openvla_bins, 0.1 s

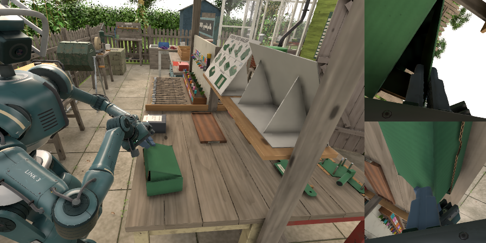R -155 104 836, 31 43 85, -78 62 -3, 0. L -141 112 899, 57 54 -62, 38 -84 -38, 7. Base. Camera 648, 5 -88 -48

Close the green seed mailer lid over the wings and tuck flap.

135 134 127 128 128 128 0 129 128 128 127 128 128 39 128 128 128
